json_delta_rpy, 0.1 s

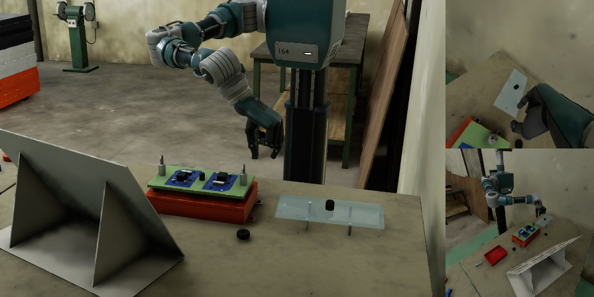R 542 105 163, 2 0 -100, -20 98 -1, 15, tips 15 25 125, 15 68 126, 6 43 74, -10 40 66, -21 39 59. Base. Camera 1604 543 624, -83 -43 -37, -46 89 0

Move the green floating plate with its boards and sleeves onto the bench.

{"arm": {"position": {"x": 3.2, "y": -23.5, "z": -0.1}, "rotation": {"roll": 0.1, "pitch": 0.1, "yaw": 0.0}}}
